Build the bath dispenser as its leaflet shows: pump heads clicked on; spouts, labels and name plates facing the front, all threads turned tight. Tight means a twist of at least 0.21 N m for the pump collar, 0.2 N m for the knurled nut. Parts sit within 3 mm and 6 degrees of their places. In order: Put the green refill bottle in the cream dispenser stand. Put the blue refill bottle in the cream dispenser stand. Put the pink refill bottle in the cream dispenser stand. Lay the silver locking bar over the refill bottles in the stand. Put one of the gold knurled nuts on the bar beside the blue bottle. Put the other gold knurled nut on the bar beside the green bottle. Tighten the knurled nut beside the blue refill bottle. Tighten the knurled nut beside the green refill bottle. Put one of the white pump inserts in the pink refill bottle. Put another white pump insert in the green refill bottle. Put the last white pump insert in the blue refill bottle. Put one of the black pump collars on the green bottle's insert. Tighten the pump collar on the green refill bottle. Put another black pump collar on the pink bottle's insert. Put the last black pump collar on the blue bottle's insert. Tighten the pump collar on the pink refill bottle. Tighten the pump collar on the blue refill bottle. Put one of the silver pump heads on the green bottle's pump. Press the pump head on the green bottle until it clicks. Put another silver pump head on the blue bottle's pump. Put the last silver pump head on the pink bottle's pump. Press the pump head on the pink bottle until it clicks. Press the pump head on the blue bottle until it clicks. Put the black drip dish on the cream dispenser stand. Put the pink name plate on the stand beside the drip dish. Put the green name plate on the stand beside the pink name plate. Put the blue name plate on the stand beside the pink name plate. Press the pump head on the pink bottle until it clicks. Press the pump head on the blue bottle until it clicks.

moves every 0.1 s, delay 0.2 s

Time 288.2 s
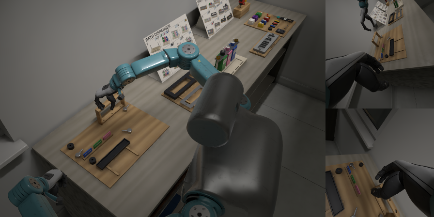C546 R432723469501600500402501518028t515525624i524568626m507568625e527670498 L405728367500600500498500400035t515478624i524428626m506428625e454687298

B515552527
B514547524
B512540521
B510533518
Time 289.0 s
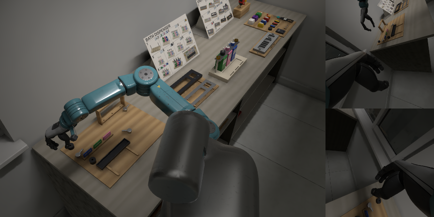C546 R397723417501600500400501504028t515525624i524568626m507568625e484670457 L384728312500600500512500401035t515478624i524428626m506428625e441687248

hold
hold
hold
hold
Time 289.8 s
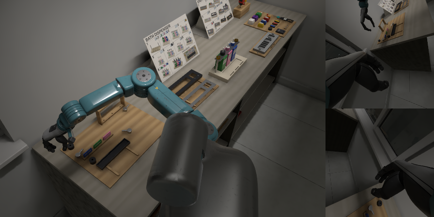C546 R396723415501600500400501503028t515525624i524568626m507568625e481670454 L384728310500600500512500401035t515478624i524428626m506428625e441687245

R492525528500507500500
R491529533500508500500
R490533536500509500500
R490534537500509500500
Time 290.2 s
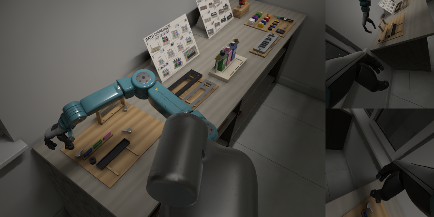C546 R393731424501600500401501511040t515520624i524574626m507575625e482673456 L384728310500600500512500401035t515478624i524428626m506428625e441687245

R490535537500509501500
R491535536500509501500
R491535535501509501500
R490536534501509500500
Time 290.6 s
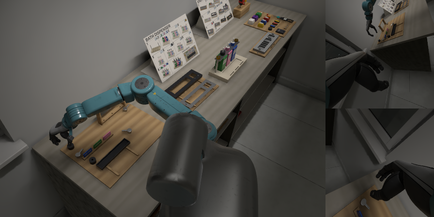C546 R389746440501600499403501524041t515519624i524575626m507575625e481681456 L384728310500600500512500401035t515478624i524428626m506428625e441687245

R491537533500509500500
R492537530500509501500
R494533521501507501500
R497527511501505500500
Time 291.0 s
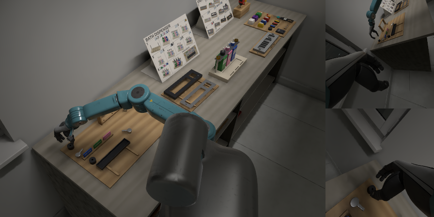C546 R386761455501600499407501537041t515519624i524575626m507575625e478691454 L384728310500600500512500401035t515478624i524428626m506428625e441687245

R499516504
hold
R500500500500500501500
hold
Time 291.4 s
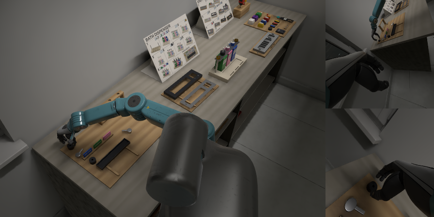C546 R385771459501600500409501542041t515519624i524575626m507575625e475698449 L384728310500600500512500401035t515478624i524428626m506428625e441687245

hold
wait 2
R500500501
hold
hold
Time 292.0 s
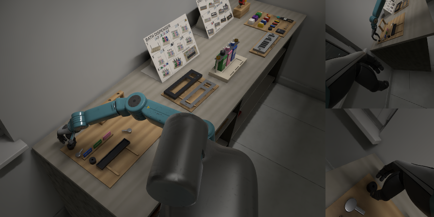C546 R385771459500600500409500542041t515519624i524575626m507575625e476698449 L384728310500600500512500401035t515478624i524428626m506428625e441687245

hold
R500507500
R500513500
R500516500
R500515500
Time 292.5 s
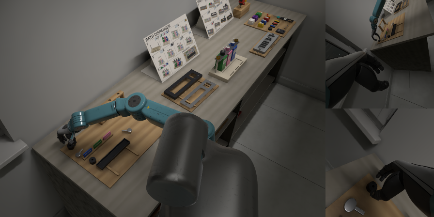C546 R385772459500600500409500542041t515519624i524575626m507575625e476699449 L384728310500600500512500401035t515478624i524428626m506428625e441687245

hold
R500503500
hold
hold
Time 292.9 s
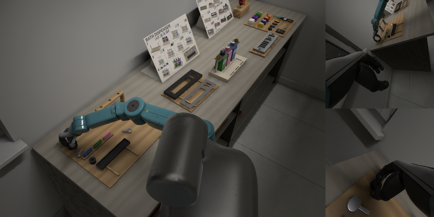C546 R385777459500600500409500542041t515519624i524575626m507575625e475702447 L384728310500600500512500401035t515478624i524428626m506428625e441687245

Rt500504500i500496500m500497500
Rt500509500i500490500m500491500
Rt500503500i500498500m500499500
Rt500510499i499495499m500496499
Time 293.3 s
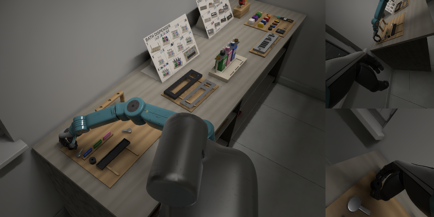C546 R385777459500600500409500542038t515521624i524573626m507574625e475702447 L384728310500600500512500401035t515478624i524428626m506428625e441687245

Rt500499500m500496500
Ri500499500
Rt500503500i500498500m500499500
Rt501514497i500495499m500498498
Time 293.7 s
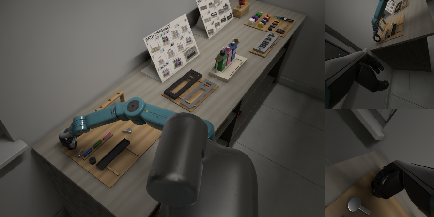C546 R385777459500600500409500542029t515525624i524568625m507568625e475702447 L384728310500600500512500401035t515478624i524428626m506428625e441687245

R500498500t501516496
R501486499500499500500t501511497
R502472496500497500500t501511497i499493498m499495498
R506459490500493500500t501513497i498492498m499493498
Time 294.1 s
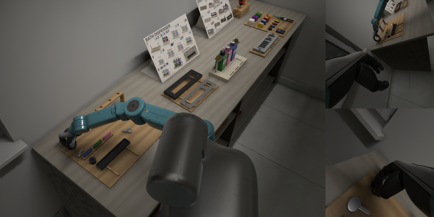C546 R385777459500600500409500542026t515528624i524568625m507569625e475702447 L384728310500600500512500401035t515478624i524428626m506428625e441687245

R511453484500490499500t502513496i498492498
R514450480500489499500t502516496i498490498m500492498e518468521
R515450478499489500500t502518494i499489497e518469518
R515450476499489500500t502520494i499488497m500491497
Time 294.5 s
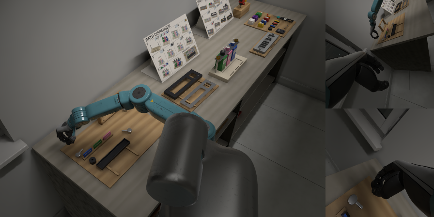C546 R388759454500600501405500532025t515528624i524568625m506568625e480692455 L384728310500600500512500401035t515478624i524428626m506428625e441687245

R516450476500489499500
R516451476500488499500
R515453476499489499500
R513460479499491499500
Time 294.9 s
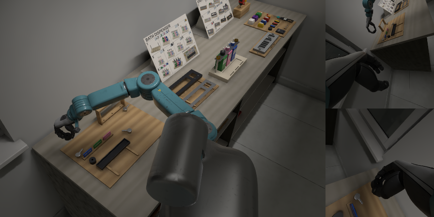C546 R394738444500600501401500516024t515528624i524567625m506568625e487680461 L384728310500600500512500401035t515478624i524428626m506428625e441687245

R510469484500493499500
R505483491500495500500t502517495i498491498m500492498
R501494497t502514496i498492498m500494498
hold
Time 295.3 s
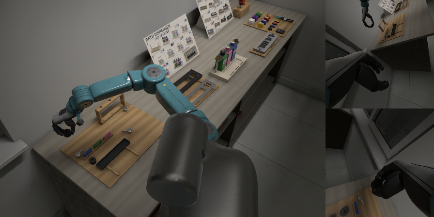C546 R399722436500600500400500504024t515528624i525567625m506568625e491673463 L384728310500600500512500401035t515478624i524428626m506428625e441687245

Rt501514496
hold
hold
B499498496
B497493483
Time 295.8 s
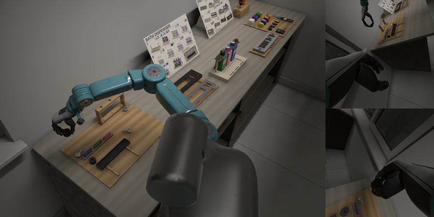C546 R399722436500600500400500503025t515528624i524567625m506568625e491673463 L384728310500600500512500401035t515478624i524428626m506428625e441687245

R501500501 B495487466
B492482451
B490478441
B490477437
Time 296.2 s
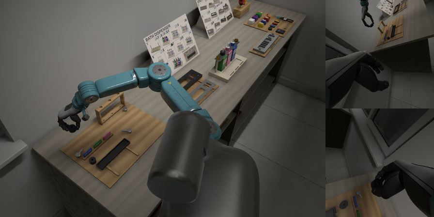C546 R406722445500600500400500508025t515528624i524567625m506568625e500673468 L384728320500600500507500400035t515478624i524428626m506428625e438687253

B491478440
B492481449
B494486463
B496493480
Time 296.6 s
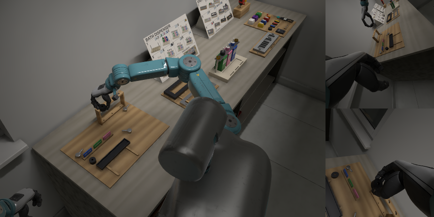C546 R435722476500600500404500526025t515528624i524567625m506568625e531673481 L390728358500600500488500401035t515478624i524428626m506428625e430687281

B499497490
B501494484
B501487467
B501480450
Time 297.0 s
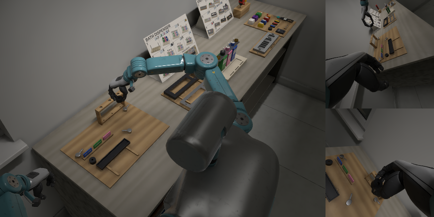C546 R449722487500600500406500534025t515528624i524567625m506568625e545673484 L395728373500600500481500402035t515478624i524428626m506428625e429687293

B501475440
B501474437
B501476441
B501480450
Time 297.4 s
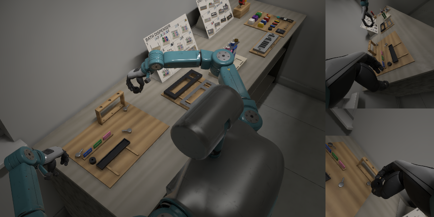C546 R473722507500600500412500547025t515528624i524567625m506568625e567673491 L403728401500600500467500406035t515478624i524428626m506428625e426687317

B500485463
B500493481
hold
hold
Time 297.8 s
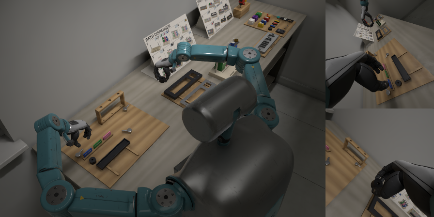C546 R502722525500600500420500560025t515528624i524567625m506568625e593673494 L417728431500600500453500412035t515478624i524428626m506428625e426687345

hold
Rt500514497m501494498
hold
hold
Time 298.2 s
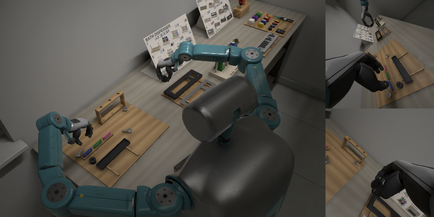C546 R503722525500600500420500560025t515528624i524567625m506568625e594673494 L417728431500600500452500412035t515478624i524428626m506428625e426687345

hold
hold
L500502500t500501500i500499500m500499500
L499511502500499500500t500503500i500497500m500497500
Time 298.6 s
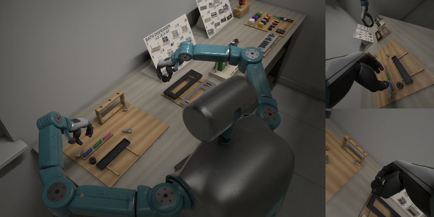C546 R503722525500600500420500560025t514528624i524567625m506568625e594673494 L418728432500600500452500412035t515478624i524428626m506428625e426687346

L498523504500497500500
L498536506500496500500
L498544507500495500500
L498548508500494500500
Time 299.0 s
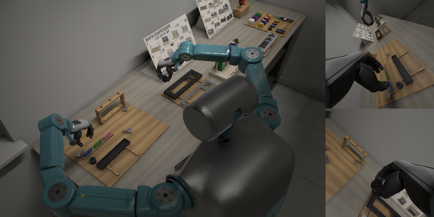C546 R503722525500600500420500560025t514528625i524567625m506568625e594673494 L417732433500600500454500411039t515480624i524426626m506426625e427689346

L498549508500494500500e503518506
L497548507500494501500e503517507
L498546505500495501500e504519507
L499540503501496500500e504517506
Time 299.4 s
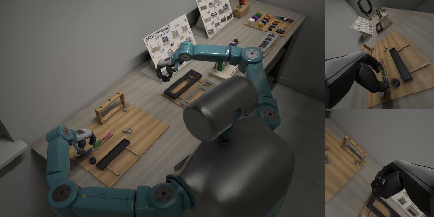C546 R503722525500600500420500560025t514528625i524567625m506568625e594673494 L417752436501600500461500408040t515481624i524425626m506425625e427697348

L499530502501497500500e504513505
L500517501
hold
Rt502514496
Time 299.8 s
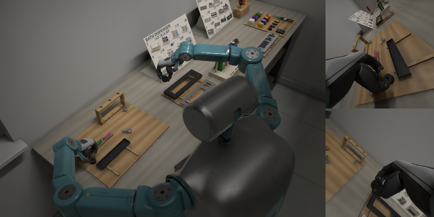C546 R503722525500600500420500560025t514528625i524567625m506568625e594673494 L416769438500600500467500406040t515481624i524425626m506425625e429704351

hold
L500500500
L500506500
L500512500
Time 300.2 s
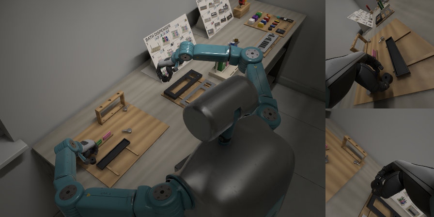C546 R503722525500600500420500560025t515528624i524567625m506568625e594673494 L416771438500600500467500405040t515481624i524425626m506425625e430705351

L500515500
L501514500
L500509500
hold
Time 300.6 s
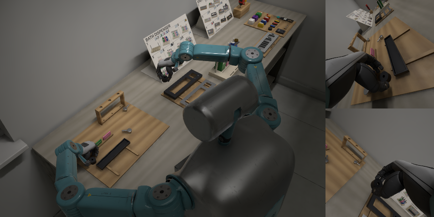C546 R503722525500600500420500560025t515528624i524567625m506568625e594673494 L416775438500600500467500405040t515481624i524425626m506425625e430707352

hold
hold
Lt500494500i500506500m500505500
Lt500489500i500511500m500510500
Lt500497500i500502500m500501500
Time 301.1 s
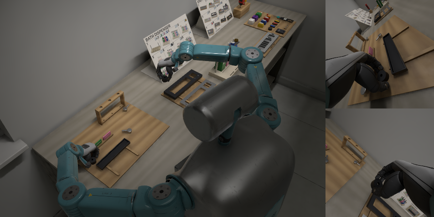C546 R503722525500600500420500560025t515528624i524567625m506568625e594673494 L416777438500600500467500405040t515481624i524425626m506425625e431708353

Lt500490498i500504499m500504499
Lt501483495i499507497m500505497
Lt502479494i499511497m499509497
L501493499500499500500
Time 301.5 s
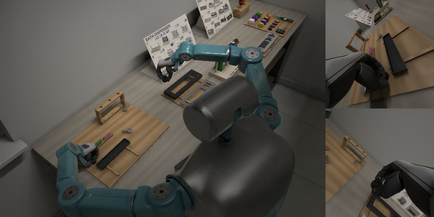C546 R503722525500600500420500560025t515528624i524567625m506568625e594673494 L416777438500600500467500405027t515473624i524431625m506431625e431708353

L503481499500496500500i498511498m500509498
L508470498500491500500i498511497
L515464496500486500500m500509497
L521462494500483500500
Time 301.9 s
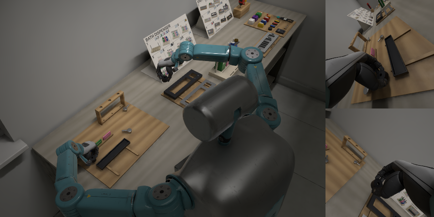C546 R503722525500600500420500560025t515528624i524567625m506568625e594673494 L417772437500600500471500404025t515472624i524432625m506432625e430706351

L523463494500481500500e495472479
L525464494500481499500
L526465494500481499500
L526465493500481499500
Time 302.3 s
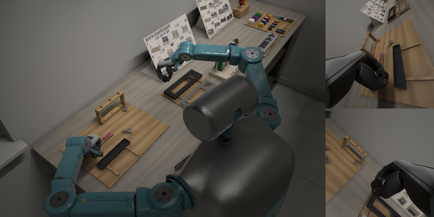C546 R503722525500600500420500560025t515528624i524567625m506568625e594673494 L425756435499600500496500400025t515472624i524432625m506432624e427696341

L526465493500480499500
L527465493499480499500
L527466494499481499500
L525468494500482500500
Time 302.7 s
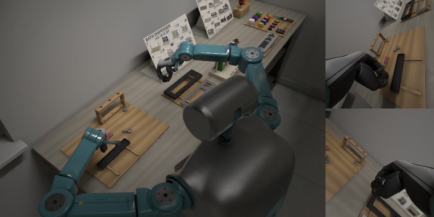C546 R503722525500600500420500560025t515528624i524567625m506568625e594673494 L437741432499600500524500403025t515472624i524432625m506432624e426689337

L522472494500484500500
L516480496500489499500e500488509
L508491499500495499500e500492505
Rt503515496i498491498
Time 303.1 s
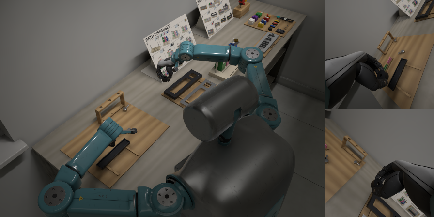C546 R504722525500600500420500560025t515528624i524567625m506568625e594673494 L447728429499600500547501412025t515472624i524432625m506432624e426683340

hold
L500500500
B501497499
B503488497
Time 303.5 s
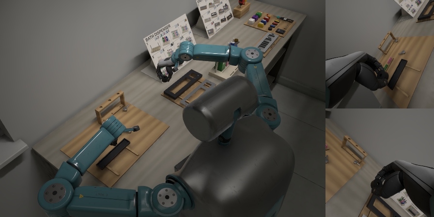C546 R503722525500600500420500560025t516528624i524567626m506568625e594673494 L448727429500600500550500413025t515472624i524432625m506432624e426681341

B506475493
B509462490
B511452487
Rt501515495 B513445485
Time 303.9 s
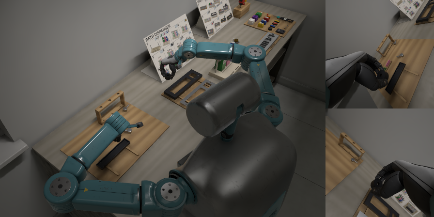C546 R510721531500600500421500562025t516528624i524567626m506568625e598673498 L453727436500600500548500412025t515472624i524432625m506432624e429681347

B514442484
B514442484
Lt501481494 B513445485
B511451487
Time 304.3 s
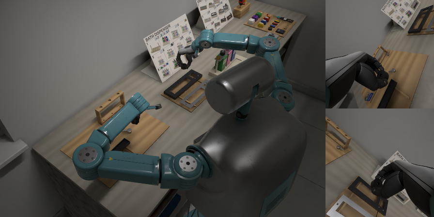C546 R533722555500600500424500565025t516528624i524567626m506568625e618673515 L471727462500600500544500410025t515472624i524432625m506432624e443681372

B509459489
B507470492
Rt500514496i498491497 B504484495
B502494498
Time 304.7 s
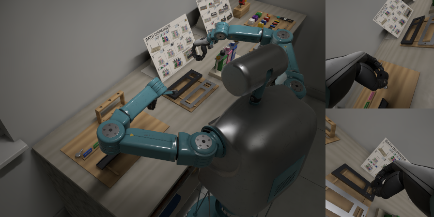C546 R553722573500600500427500568025t516528624i524567626m506568625e638673531 L488727482500600500541500409025t515472624i524432625m506432624e457681396

B504491497
B509480494
B514467491
B518456488
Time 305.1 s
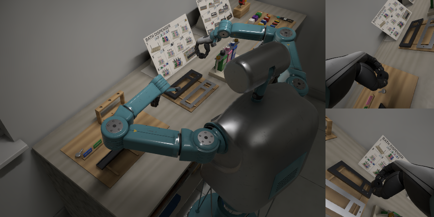C546 R557721576500600500427500569025t515528624i524567625m506568625e643673535 L491727487500600501540500408025t515472624i524432625m506432624e460681402

B521448485
B522444484
B522444484
B522446485
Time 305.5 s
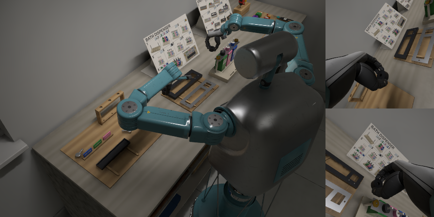C546 R576722597500600500430500572025t515528624i524567625m506568625e658673550 L506727510500600500536500407025t515472624i524432625m506432624e470681423

B520451486
B516459489
B512470492
B508482495
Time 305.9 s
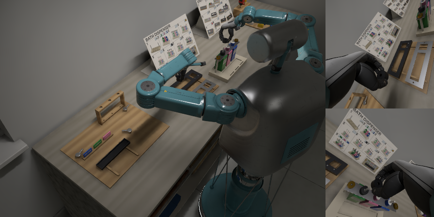C546 R598722619500600500434500575025t515528624i524567625m506568625e679673568 L525727535500600500532500405025t515472624i524432625m506432624e485681451

hold
hold
hold
hold
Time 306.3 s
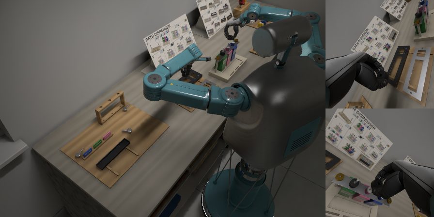C546 R605722625500600500434500576025t515528624i524567625m506568625e687673575 L530727542500600500530500405025t515472624i524432625m506432624e491681461

hold
hold
hold
R502506505500498500500
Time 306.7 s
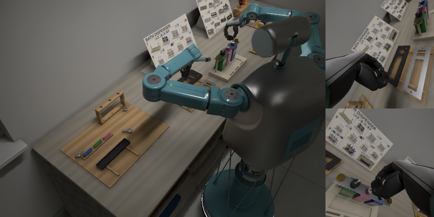C546 R604722624500600500434500576025t515528624i524567625m506568625e686673575 L530727541500600500530500405025t515472624i524432625m506432624e491681460

R504513511500496501500
R505520515500495502500
R505524514500494502500
R503524509500495501500
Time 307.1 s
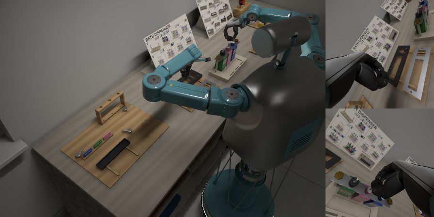C546 R605725627499600500432499573025t515528624i524567625m506568625e687675575 L530727541500600500530500405025t515472624i524432625m506432624e491681460

R501520504
R500512501
R500505500
R500501500
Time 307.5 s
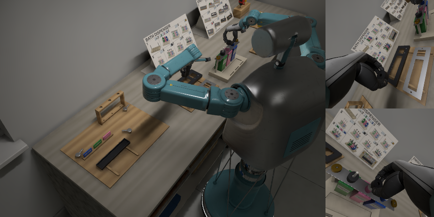C546 R606735630498600500428499569025t515528624i524567625m506568625e687680576 L530727541500600500530500405025t515472624i524432625m506432624e491681460

hold
hold
R500500500
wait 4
R499500499
hold
hold
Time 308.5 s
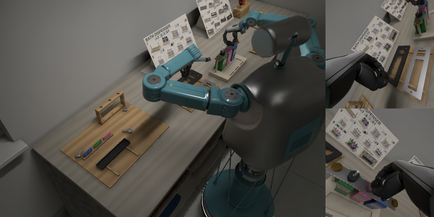C546 R606735630498600500428499569025t515528624i524567625m506568625e687681576 L530727541500600500530500405025t515472624i524432625m506432624e491681460

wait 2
R500500499500499500500
R500501499
R500503499
R500505499
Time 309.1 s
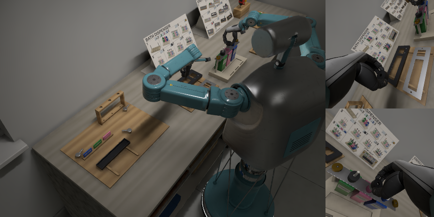C546 R606735630498600500428499569025t515528624i524567625m506568625e687681576 L530727541500600500530500405025t515472624i524432625m506432624e491681460

R500506500
R500506500
R500506500
R500506500
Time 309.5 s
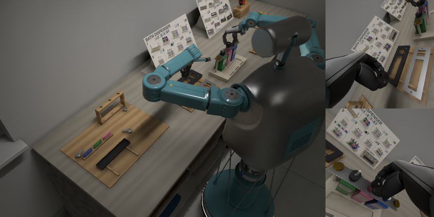C546 R606737630498600500427499569025t515528624i524567625m506568625e687681576 L530727541500600500530500405025t515472624i524432625m506432624e491681460

R501506500
R501506500
R500506500
R500506500
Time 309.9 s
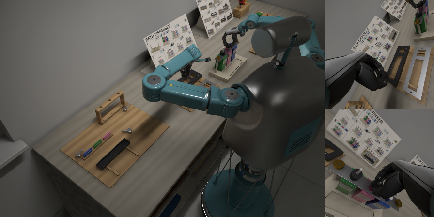C546 R606740630498600500427499569025t515528624i524567625m506568625e686682576 L530727541500600500530500405025t515472624i524432625m506432624e491681460

R500506499500500500500t502517496m500493498
R500500501t503520495i498490498m500493498
R500500500t503522493i498490497m500492497
Ri498489497
